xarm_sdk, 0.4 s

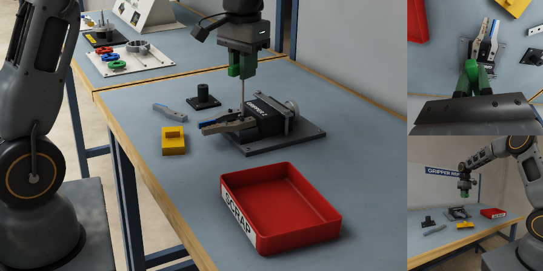R 489 163 168, 0 -1 -100, -47 88 0, 15. Base. Camera 177 -724 509, 22 86 -46, 96 -26 -3
arm.set_servo_cartesian([488.6, 162.5, 168.2, -179.8, -0.3, -151.9])
arm.set_gripper_position(137)
base.move(0.0, 0.0, 0.0)

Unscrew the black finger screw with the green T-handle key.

arm.set_servo_cartesian([488.5, 160.7, 167.8, -180.0, -0.2, -205.4])
arm.set_gripper_position(0)
